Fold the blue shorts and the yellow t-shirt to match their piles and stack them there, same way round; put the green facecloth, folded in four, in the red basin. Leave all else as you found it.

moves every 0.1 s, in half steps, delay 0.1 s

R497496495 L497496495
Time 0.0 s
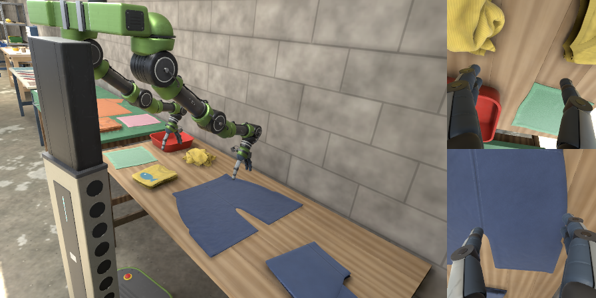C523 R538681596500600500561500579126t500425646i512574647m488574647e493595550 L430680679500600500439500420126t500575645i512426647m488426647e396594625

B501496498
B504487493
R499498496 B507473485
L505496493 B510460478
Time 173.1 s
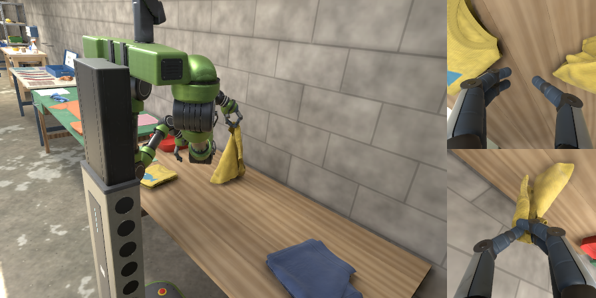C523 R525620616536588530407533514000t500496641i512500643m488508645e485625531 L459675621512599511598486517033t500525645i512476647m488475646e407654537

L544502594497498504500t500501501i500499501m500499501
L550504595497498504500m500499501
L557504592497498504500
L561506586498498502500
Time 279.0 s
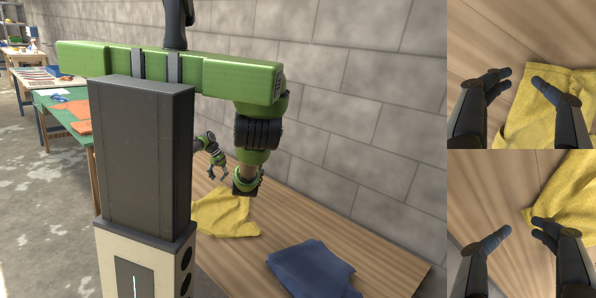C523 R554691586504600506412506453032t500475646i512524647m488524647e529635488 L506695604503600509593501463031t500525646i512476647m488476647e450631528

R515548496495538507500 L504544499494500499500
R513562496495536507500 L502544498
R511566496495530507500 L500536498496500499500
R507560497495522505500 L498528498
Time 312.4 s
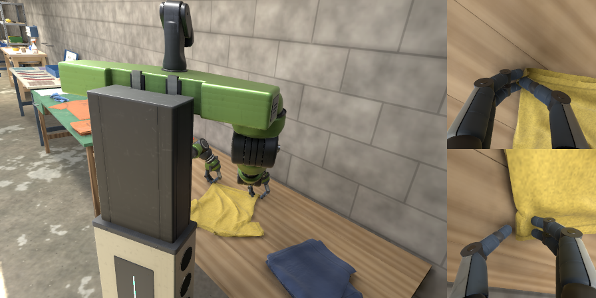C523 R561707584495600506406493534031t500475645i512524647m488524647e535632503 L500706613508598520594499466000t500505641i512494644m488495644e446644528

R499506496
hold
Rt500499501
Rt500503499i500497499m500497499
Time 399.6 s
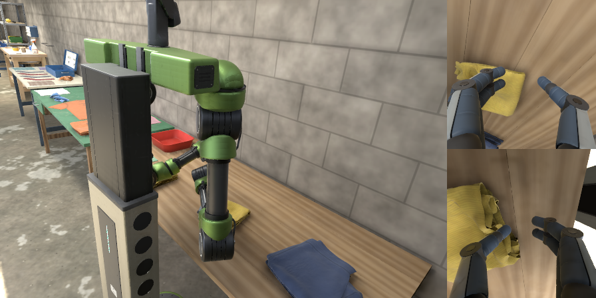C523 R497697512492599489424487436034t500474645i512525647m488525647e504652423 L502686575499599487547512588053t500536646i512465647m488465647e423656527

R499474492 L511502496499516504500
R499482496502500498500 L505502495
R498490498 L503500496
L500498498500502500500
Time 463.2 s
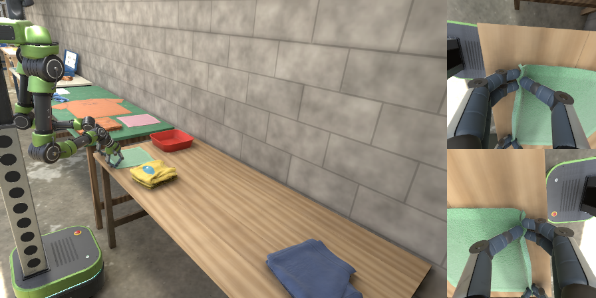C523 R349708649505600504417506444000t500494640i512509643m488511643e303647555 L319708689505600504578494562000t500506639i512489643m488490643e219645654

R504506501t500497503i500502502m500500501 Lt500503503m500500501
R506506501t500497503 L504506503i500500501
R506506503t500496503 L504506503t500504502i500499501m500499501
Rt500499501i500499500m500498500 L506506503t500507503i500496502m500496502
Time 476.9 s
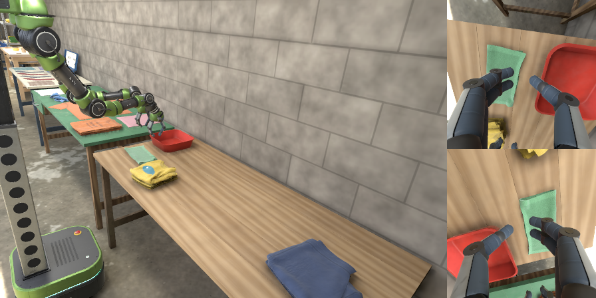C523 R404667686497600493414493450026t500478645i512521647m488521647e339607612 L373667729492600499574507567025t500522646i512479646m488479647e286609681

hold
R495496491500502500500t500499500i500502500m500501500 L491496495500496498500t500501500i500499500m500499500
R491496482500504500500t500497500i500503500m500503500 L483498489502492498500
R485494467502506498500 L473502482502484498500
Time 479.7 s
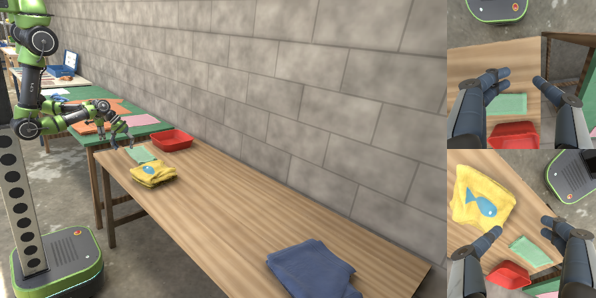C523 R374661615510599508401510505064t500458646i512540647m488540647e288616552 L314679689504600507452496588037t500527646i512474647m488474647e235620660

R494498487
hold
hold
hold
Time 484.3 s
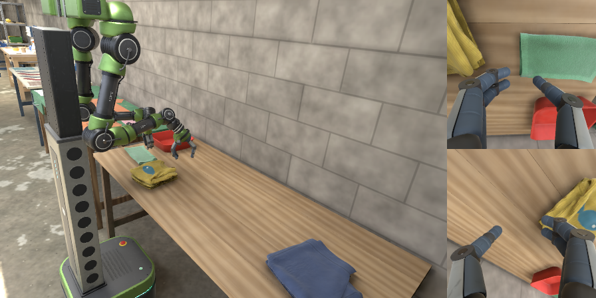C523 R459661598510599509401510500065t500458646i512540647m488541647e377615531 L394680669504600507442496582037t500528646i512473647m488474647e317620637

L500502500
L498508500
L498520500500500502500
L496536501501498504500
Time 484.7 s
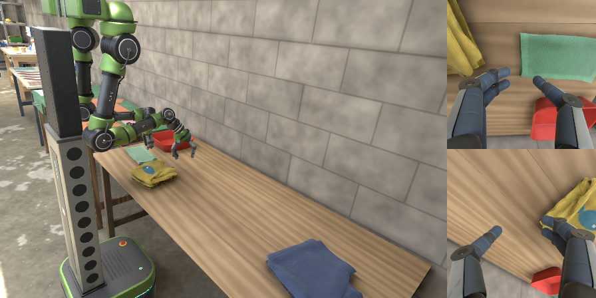C523 R460661598510599509401510500065t500458646i512540647m488541647e377615531 L394680669504600507442496582037t500528646i512473647m488474647e317620637

L496550501501498506500
L495560503503498507500
L495564503501498506500
L495566503501498508500
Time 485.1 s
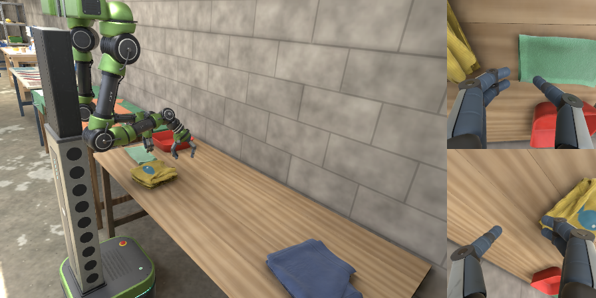C523 R459661598510599509401510500065t500458646i512540647m488541647e377615531 L394687670501600508442494581037t500528646i512473647m488474647e319620637

L493566503501496508500
L493566503503496509500
L493564503503496507500
L495556503
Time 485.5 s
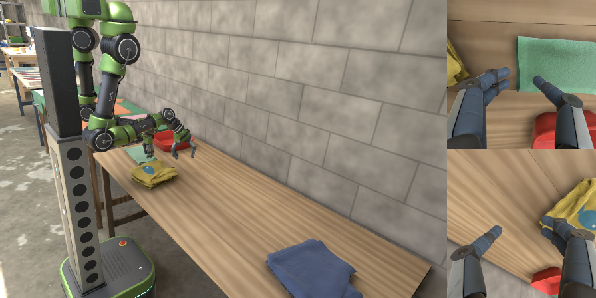C523 R459661598510599509401510500065t500458646i512540647m488541647e377615531 L393697670496600508441491580037t500528646i512473647m488474647e323621638

L498544502501498504500
hold
L498514500
hold
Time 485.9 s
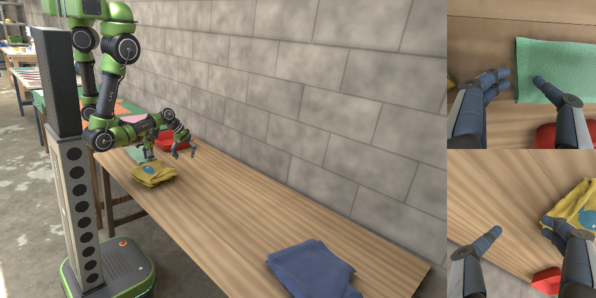C523 R459661598510599509401510500065t500458646i512540647m488541647e377615531 L393705671493599509440489579037t500528646i512473647m488474647e327621638

hold
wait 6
L498502500t500499500i500501500
L498504500
L498506500
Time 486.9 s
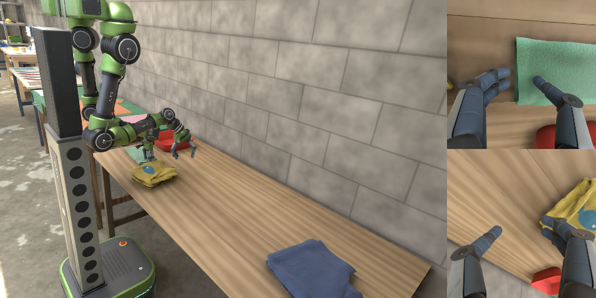C523 R459661598510599509401510500065t500458646i512540647m488541647e377615531 L393706671493599509440489579037t500528646i512473647m488474647e328621638

L500506500
L498508500
L498508500
L498508502
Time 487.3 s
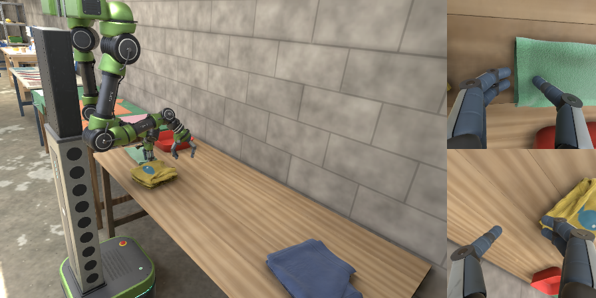C523 R459661598510599509401510500065t500458646i512540647m488541647e377615531 L393707671493599509440488579036t500527646i512474647m488474647e328621638

L498508502t500500499
L498506502i500499500
Lm500501500
L498504502t500498500i500501500
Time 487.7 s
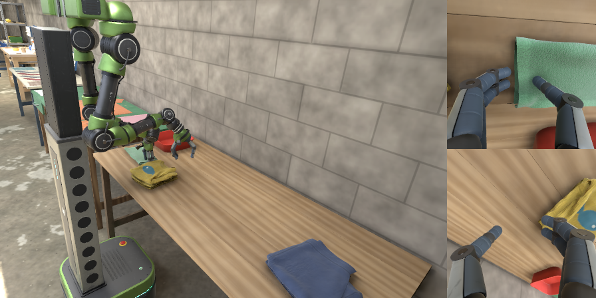C523 R459661597510599509401510500065t500458646i512540647m488541647e377615531 L393707671494599509440489579036t500527645i512475646m488474646e328621638

L495504503t500492498i500505499m500505499
Lt500485496i500511498m500510498
L493502505t500478492i500517495m500517495
L495500505t500479492i500517495m500517495
L495500505t500484494i500514496m500514496
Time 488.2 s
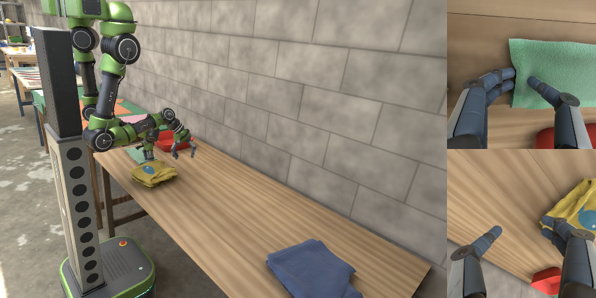C523 R459661598510599509401510500065t500458646i512540647m488541647e377615531 L392707671493599509440489579014t500515642i512484644m488483644e328621638

L495502503t500493498i500509498m500508498
L495504503t500498501i500505499m500505500
L493504505t500499501i500504499m500504500
L493502505t500501502i500502500m500502500
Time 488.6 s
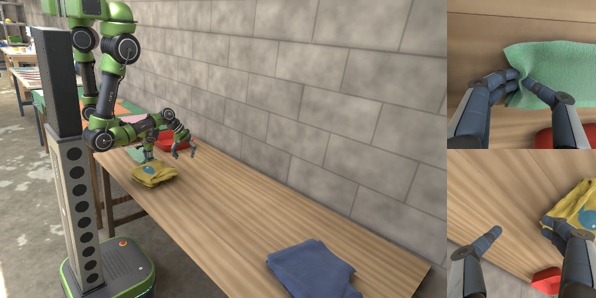C523 R459661598510599509401510500065t500458646i512540647m488541647e377615531 L392708672493599509440489579004t500509640i512487644m488487644e328621638

L493502505t500498501i500505499m500504499
L493504505t500498500i500504499
L493504505t500493498i500509497m500508497
L493504505m500509497
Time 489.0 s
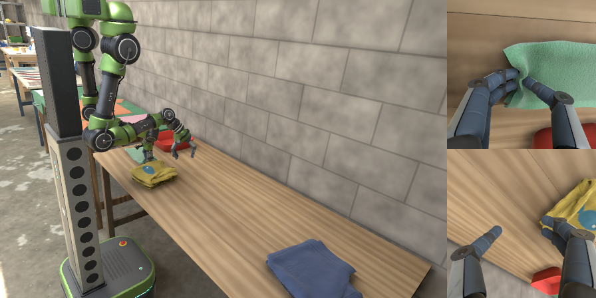C523 R459661598510599509401510500065t500458646i512540647m488541647e377615531 L391707673493599509440489579005t500509642i512486645m488486645e328621638

L493504505t500487494i500515494m500514494
L493504505t500486493i500516494m500515494
L493504505t500483491i500519492m500518492
Lt500482490i500520491m500519491
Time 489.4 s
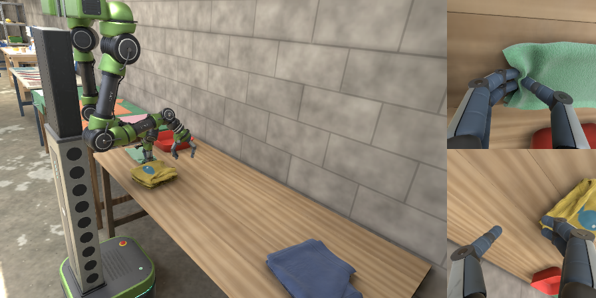C523 R459661598510599509401510500065t500458646i512540647m488541647e377615531 L391708674493599509440489579003t500507641i512487645m488487645e327621638

Lm500519492
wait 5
L498506502
hold
L498504502
hold
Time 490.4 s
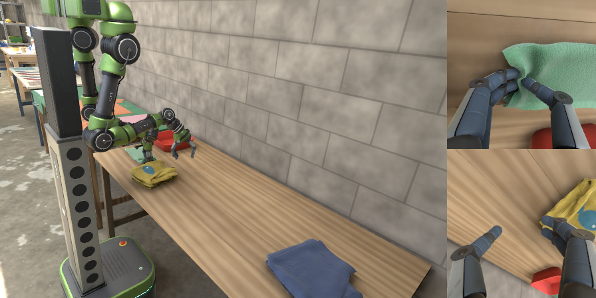C523 R459661598510599509401510500065t500458646i512540647m488541647e377615531 L390708674493599509440489579002t500507641i512488645m488488645e327621638

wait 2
L496498501498500500500
L496492501496502497500
L495482503491502495500
L493472505489502492500
L491460509485502490500t500482490
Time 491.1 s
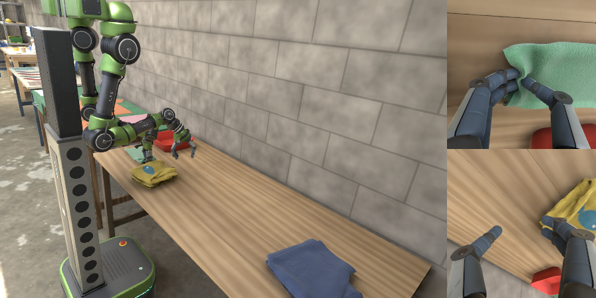C523 R460661598510599509401510500065t500458646i512540647m488541647e377615531 L390707674494600508440491580002t500507641i512488645m488488645e326621638

L488452514482502487500
L485450518480502485500m500519491
L482450522480502485500
L480452523480502485500
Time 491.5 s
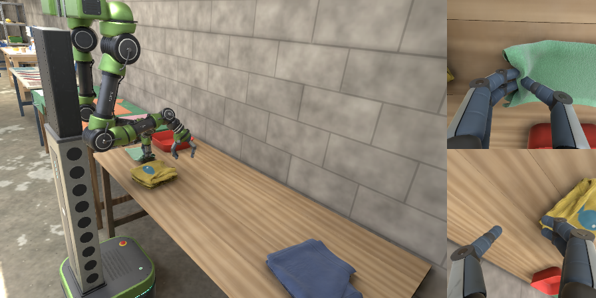C523 R459661598510599509401510500065t500458646i512540647m488541647e377615531 L389700676501600498441502581001t500507641i512488645m488488645e321621636

L478454527478500484500i500520491
L475456532478500484500
L472458538478500484500
L469460544480500485500
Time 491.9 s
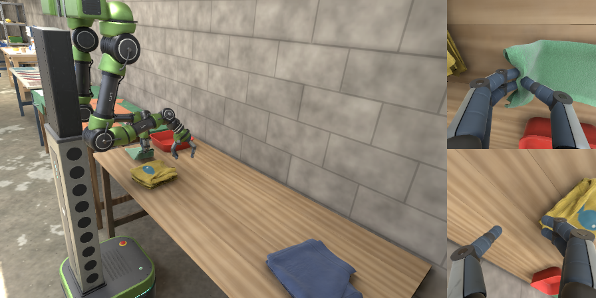C523 R459661598510599509401510500065t500458646i512540647m488541647e377615531 L386693680509599487442516580001t500506641i512488646m488488645e317620632

L467464545480500483500
L464472547480500485500
L462478547478500484500
L462484549478500484500
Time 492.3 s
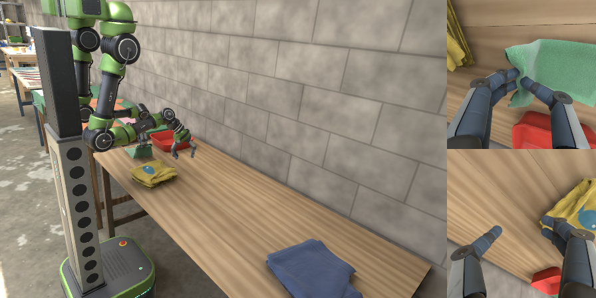C523 R459661598510599509401510500065t500458646i512540647m488541647e377615531 L381688686517596476444530577001t500506640i512488646m488488646e317620629

L464488549480500485500
L467492545482500485500
L470494540484500487500
L475496531487500490500
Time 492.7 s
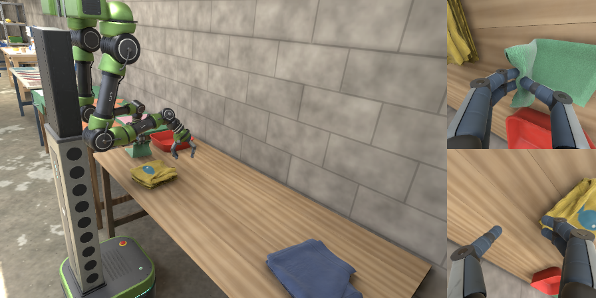C523 R459661598510599509401510500065t500458646i512540647m488541647e377615531 L376685693525590465447543573001t500506640i512488646m488488646e322620630

L482496524491500495500
L488498514494500497500
hold
hold
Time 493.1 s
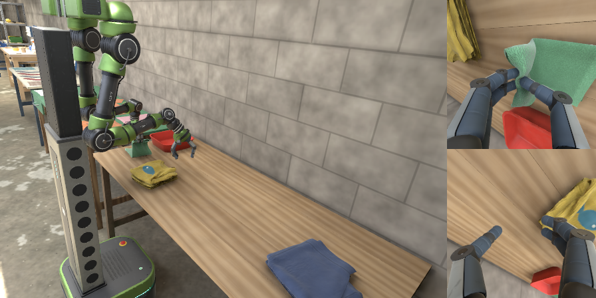C523 R459661598510599509401510500065t500458646i512540647m488541647e377615531 L373685698529587460449549570000t500505640i512488646m488488646e324621632

hold
hold
L495500503498500498500
L493502509497500495500
L487504518491500493500
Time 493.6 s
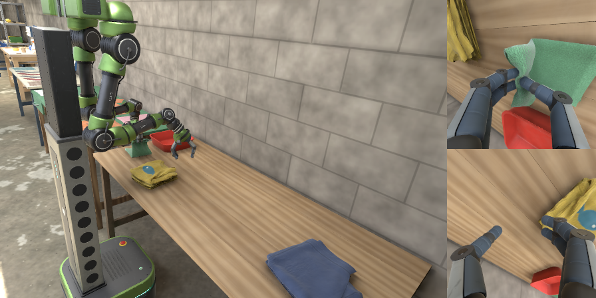C523 R459661598510599509401510500065t500458646i512540647m488541647e377615531 L373685698529587459449550570000t500505640i512488646m488488646e325621633

L482506526489500490500
L475512532485498490500
L472514536485500490500
L472518536485500490500
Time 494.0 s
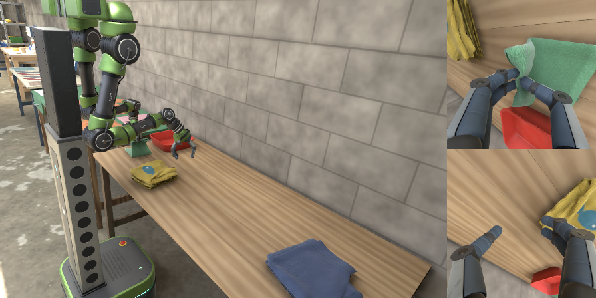C523 R459661598510599509401510500065t500458646i512540647m488541647e377615531 L371686701533583455451556567000t500505640i512488646m488488646e327621636

L472520536487500490500
L472524534487500490500
L475526532487500490500t500484492
L475530531489500492500
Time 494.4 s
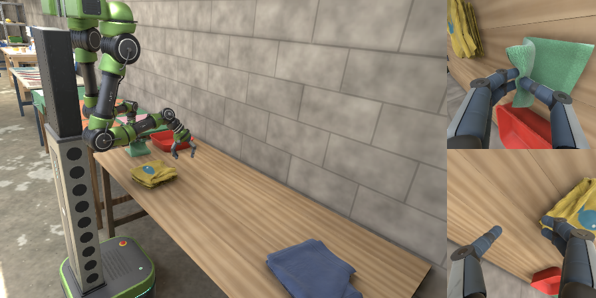C523 R459661598510599509401510500065t500458646i512540647m488541647e377615531 L367689707538577449455563563000t500505640i512488646m488488646e329621643

L477534529489500492500
L480538527491500495500i500521490
L482542524493500495500m500521490
L485540518
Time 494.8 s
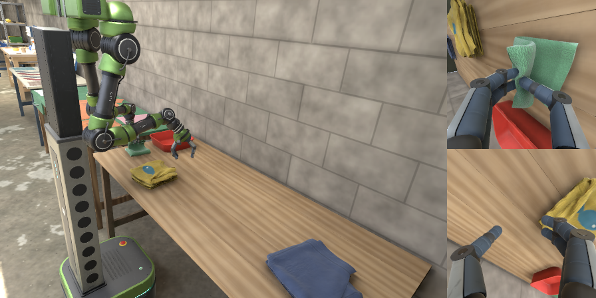C523 R459661598510599509401510500065t500458646i512540647m488541647e377615531 L363694712541572444458569558000t500505640i512488646m488487646e330620651

L488536512t500484492
L491530507502500500500
L495522505504500501500
L496514501
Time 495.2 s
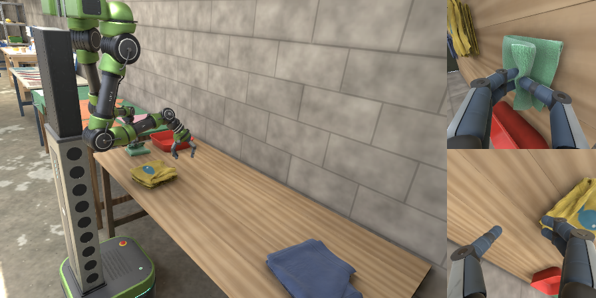C523 R459661598510599509401510500065t500458646i512540647m488541647e377615531 L361700714542571443458571557000t500504640i512488646m488487646e331619656

L498508500t500484491i500522489
hold
hold
hold
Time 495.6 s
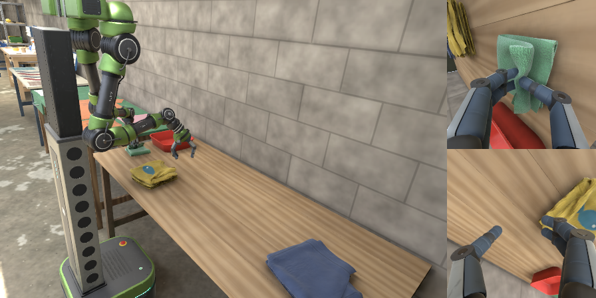C523 R459661598510599509401510500065t500458646i512540647m488541647e377615531 L361702715542572444458570558000t500504640i512488646m488487646e331619657

hold
hold
hold
L501498496
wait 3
L498498498
hold
hold
L498498498502500502500t500486493i500520491m500520491
Lt500497499i500510495m500510495
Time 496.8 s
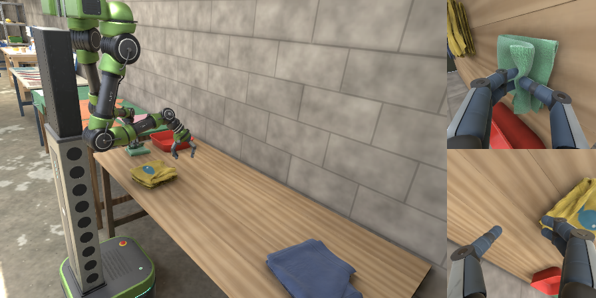C523 R459661598510599509401510500065t500458646i512540647m488541647e377615531 L361702715541572444458570558000t500504640i512488646m488487646e331619656

L500498498504500503500t500510504i500499499m500499499
L500496498505500505500t500514505i500495500m500496500
L498496500507500505500t500517505i500491500m500493500
L498496502511500508500t500514504i500493501
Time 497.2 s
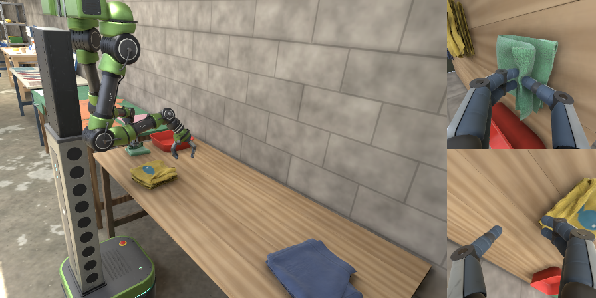C523 R459661598510599509401510500065t500458646i512540647m488541647e377615531 L361702715540573445457568559009t500512643i512487646m488486646e331619655

L496496501513500510500t500507501i500494500m500494500
L495494503516500513500t500503500i500496500m500496500
L493496503518500513500t500500499
L493494505520500515500
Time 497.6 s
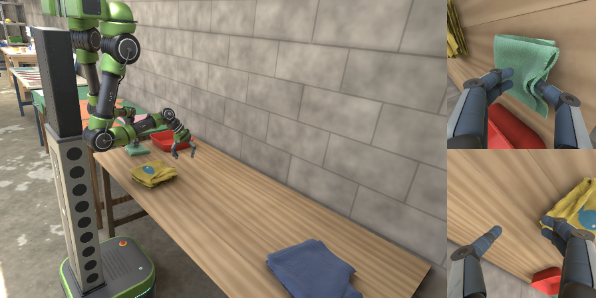C523 R459661598510599509401510500065t500458646i512540647m488541647e377615531 L361702715537577448454564562028t500524646i512479647m488479646e331620652

L491496507522500516500
L491496509524500518500
L490496513527500518500
L487496516529500521500
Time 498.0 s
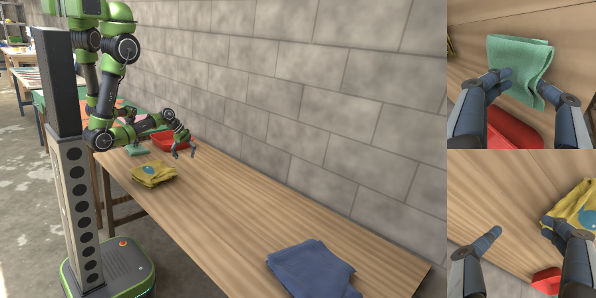C523 R459661598510599509401510500065t500458646i512540647m488541647e377615531 L359701717530586458449551569029t500524645i512477647m488477646e330620647

L487496518529500521500
L483498520527500518500
L482498522524500516500
L480498523520500513500
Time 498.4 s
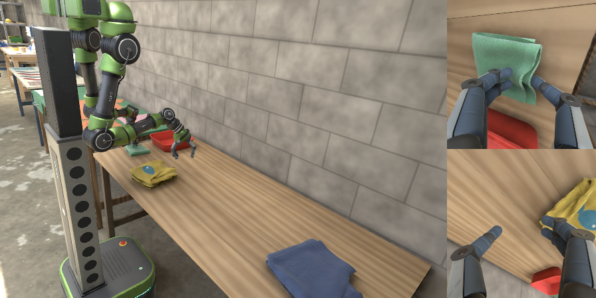C523 R459661598510599509401510500065t500458646i512540647m488541647e377615531 L357701719521593470445537575029t500524645i512477647m488477646e329621643

L480498525517500511500
L480500525513500510500
L480500525511500508500
L482500522509500507500
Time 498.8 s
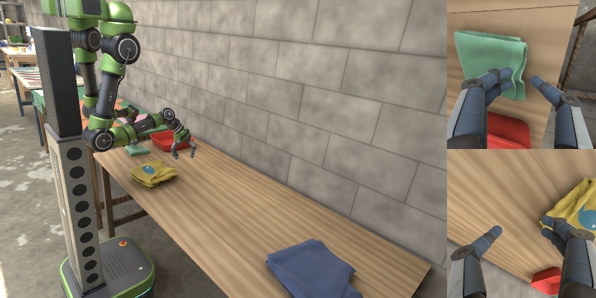C523 R459661598510599509401510500065t500458646i512540647m488541647e377615531 L354701724514597481443523578029t500524645i512477647m488477646e329621642

L488496514509500507500
L493492507509500505500
L498480502509500505500
L500468498507500505500
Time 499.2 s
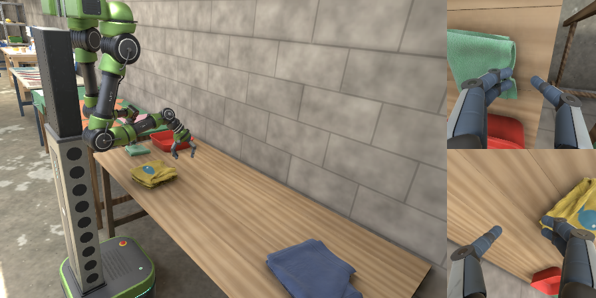C523 R459661598510599509401510500065t500458646i512540647m488541647e377615531 L352701727510598486442517579029t500524645i512477647m488477646e329621642

L501456496507500505500
L503452494505500505500
L503452492506500503500
L503456492504500503500
